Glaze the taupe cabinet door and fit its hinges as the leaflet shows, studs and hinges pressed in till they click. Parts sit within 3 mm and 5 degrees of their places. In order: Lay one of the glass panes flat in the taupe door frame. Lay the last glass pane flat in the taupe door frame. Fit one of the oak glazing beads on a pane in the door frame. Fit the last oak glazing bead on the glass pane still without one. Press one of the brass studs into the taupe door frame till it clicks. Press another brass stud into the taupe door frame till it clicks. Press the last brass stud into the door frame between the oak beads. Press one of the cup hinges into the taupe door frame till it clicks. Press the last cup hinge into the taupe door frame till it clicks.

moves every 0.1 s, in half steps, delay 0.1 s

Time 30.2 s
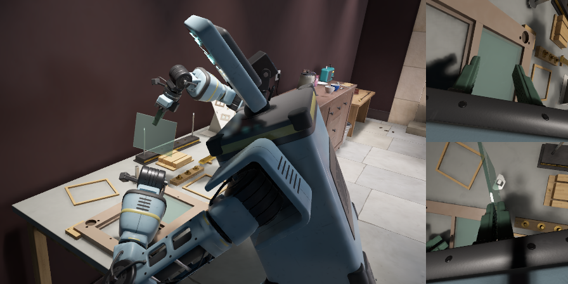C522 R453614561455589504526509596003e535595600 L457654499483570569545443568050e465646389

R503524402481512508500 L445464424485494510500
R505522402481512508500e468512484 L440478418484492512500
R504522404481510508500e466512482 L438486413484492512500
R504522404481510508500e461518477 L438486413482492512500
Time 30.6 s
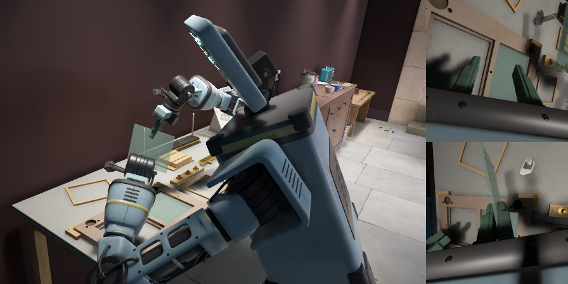C522 R454620539450587496534524591003e528598596 L445646482474575561546455576050e463637377

R504524404481512506500e455522472 L438488413482492512500
R504522404481512506500e452524468 L438486413482492512500
R504524404481510508500e452526464 L438486413482492512500
R504524404481510508500e451528459 L438486413482492512500
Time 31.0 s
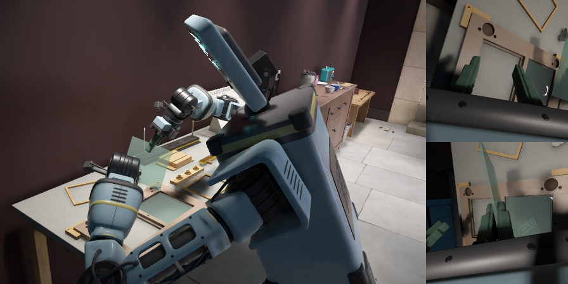C522 R455625518445583488540538583003e518604589 L432644463464580548545470584050e464629365

R504522404481512508500e450530453 L438486413482492512500
R504522406481512506500e450532447 L440486414482492512500
R503520412481510506500e456532448 L438486413484492514500
R503516430485508504500e467528459 L440486414484492512500
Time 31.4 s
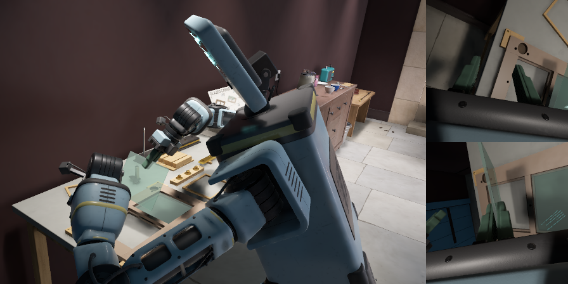C522 R455631497440578482544551573003e507610578 L418641444454582535542485589050e467621355

R502510452489504505500e478520467 L446486420484492512500
R501502476e490510485 L456488436487494510500
Re498502498 L468492454489494507500
L483496476
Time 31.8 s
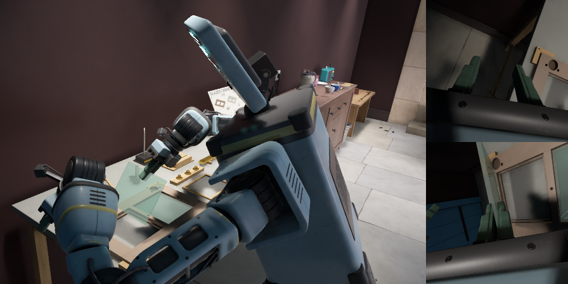C522 R455633488437575479545557569003e504613573 L407638428446581524538498592050e470617349

R500500500
L500500500
hold
hold
hold
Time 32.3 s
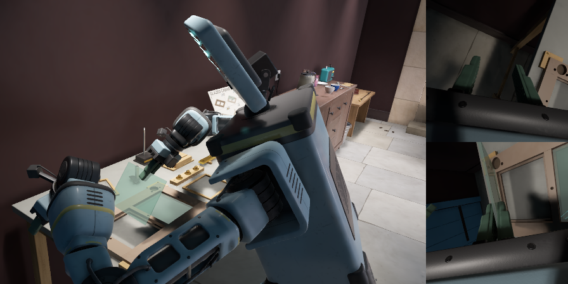C522 R455633488437575479545557569003e504613573 L406638426445581522537500593050e470617349

hold
L502500502
hold
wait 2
R491518493500502502500
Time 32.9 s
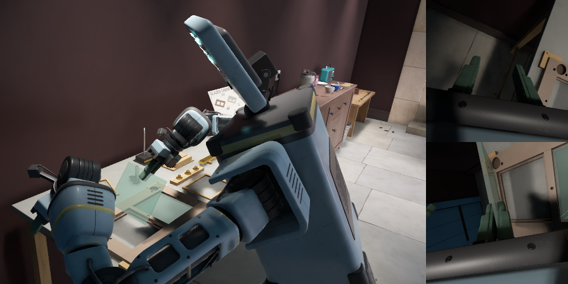C522 R455633488437575479545557569003e504613573 L406638426445581522537500593050e470617349

R482536484
R476546481500502502500
R476544481
R480542481500502500500 L500500500
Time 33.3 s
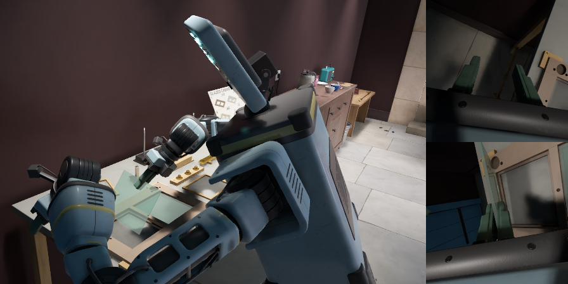C522 R450642484436574480545557568003e503619569 L406638426445581522537500593050e470617349

R484536486e494512483
R489524491500502502500
R496514498
R500510498
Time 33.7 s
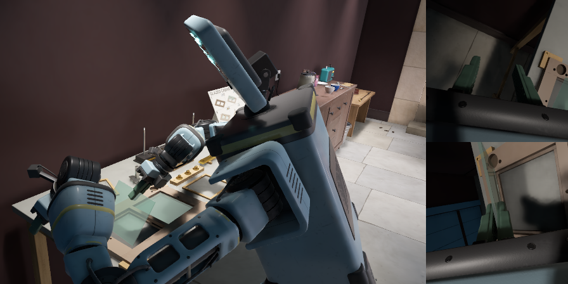C522 R448648482436574481546557568003e502622566 L406638426445581522537500593050e470617349

R500508498
R502506496
R504502497
R506498497
